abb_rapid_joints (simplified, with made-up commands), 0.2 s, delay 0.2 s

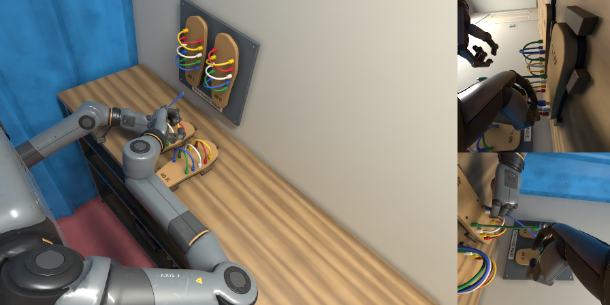R joints 57 48 -77 130 -16 -59 30, 516 66 187, 88 -2 -47, 19 93 31, 8, tips 17 29 107, 26 64 109, 6 44 75, -13 41 67. L joints -19 16 -4 135 47 -41 -84, 524 212 55, 86 8 -50, -26 92 -31, 0, tips 18 -37 108, 24 -51 109, 6 -45 63, -14 -43 57. Torso joints 619. Base. Camera 166 -424 779, 51 42 -75, 75 -65 15
T_ROB_R: MoveAbsJ [56.8,47.8,-77.1,129.8,-15.5,-59.0,30.3], v10, fine, tool0;
T_ROB_R: g_MoveTo 7.9;
T_ROB_R: Set_thumb [17.2,29.5,107.3];
T_ROB_R: Set_index [25.5,63.9,108.5];
T_ROB_R: Set_middle [5.6,43.8,74.7];
T_ROB_R: Set_ring [-13.1,40.6,66.6];
T_ROB_L: MoveAbsJ [-19.2,16.5,-4.1,134.9,46.5,-40.7,-83.9], v10, fine, tool0;
T_ROB_L: g_MoveTo 0.0;
T_ROB_L: Set_thumb [18.2,-37.3,107.8];
T_ROB_L: Set_index [24.3,-51.0,109.1];
T_ROB_L: Set_middle [5.6,-44.7,63.4];
T_ROB_L: Set_ring [-13.6,-43.0,56.6];
Set_torso [618.6];
Set_base [0.0,0.0,0.0];

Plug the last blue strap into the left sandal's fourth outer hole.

T_ROB_R: MoveAbsJ [56.8,47.7,-77.1,129.7,-15.5,-59.0,30.3], v10, fine, tool0;
T_ROB_R: g_MoveTo 8.0;
T_ROB_R: Set_thumb [17.1,29.4,107.3];
T_ROB_R: Set_index [25.3,63.8,108.5];
T_ROB_R: Set_middle [5.6,43.8,74.6];
T_ROB_R: Set_ring [-13.3,40.1,66.6];
T_ROB_L: MoveAbsJ [-19.4,16.7,-4.4,133.9,47.1,-39.8,-84.8], v30, fine, tool0;
T_ROB_L: Set_thumb [19.4,-51.6,99.7];
T_ROB_L: Set_index [23.3,-38.1,99.9];
T_ROB_L: Set_middle [5.6,-44.7,63.5];
T_ROB_L: Set_ring [-13.4,-42.4,56.1];
